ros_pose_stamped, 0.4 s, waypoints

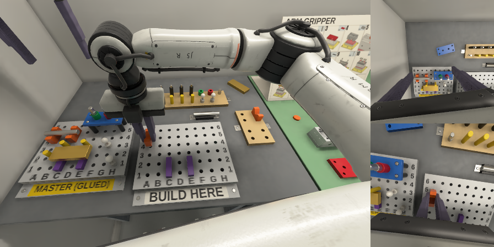R 393 46 901, 0 0 -100, -14 -99 0, 18. L 571 234 1087, 0 0 -100, 0 -100 0, 128. Base. Head -12 51. Camera 144 -16 1254, 61 -13 -78, -21 -98 0
right_pose: {position: {x: 0.3932, y: 0.0462, z: 0.9011}, orientation: {x: 0.998, y: -0.070, z: 0.001, w: 0.000}}
right_gripper: {position: 0.0175}
left_pose: {position: {x: 0.5707, y: 0.2337, z: 1.0869}, orientation: {x: -1.000, y: 0.000, z: 0.000, w: 0.000}}
left_gripper: {position: 0.1280}
base: {forward: 0.0000, left: 0.0000, turn_left: 0.000}
head: {pan: -0.210, tilt: 0.894}

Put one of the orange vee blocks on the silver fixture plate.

right_pose: {position: {x: 0.3931, y: 0.0462, z: 0.8926}, orientation: {x: 0.998, y: -0.070, z: -0.002, w: 0.001}}
right_gripper: {position: 0.0000}
base: {forward: -0.0003, left: 0.0000, turn_left: 0.000}
head: {pan: -0.215, tilt: 0.891}
